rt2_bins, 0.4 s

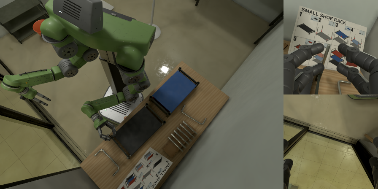R 371 -387 239, 0 0 -100, 0 100 0, 126, tips 18 -74 147, 18 74 147, -18 74 147, -18 -74 147. L 406 190 232, 43 90 -4, 87 -40 28, 20, tips 19 18 147, 18 -18 147, -18 -18 147, -18 18 146. Base. Camera 437 383 1303, -33 -11 -94, -39 92 3

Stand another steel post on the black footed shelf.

0 128 128 128 128 128 128 0 128 128 128 128 128 128 128 128 128 128 128 128 131 154 127 96 86 158 214 128 128 128 128 128 128 128 128 128 128 128 128 128 128 128
